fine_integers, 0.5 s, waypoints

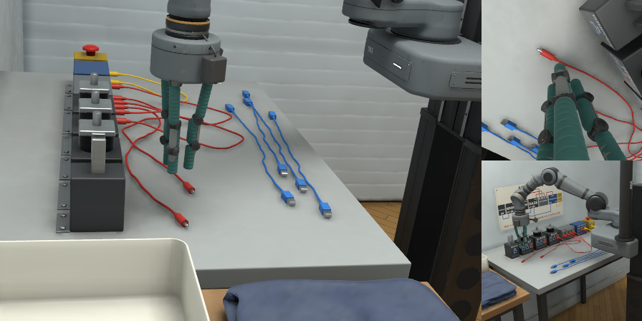R 597 291 100, 1 0 -100, 100 7 1, 23. Base. Camera 751 1243 495, -24 -90 -37, -97 22 10
59727,29077,9980,21356,22940,41,2306,0,0,0

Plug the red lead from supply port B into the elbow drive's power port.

59627,32449,9996,19274,24723,135,2309,0,3,1
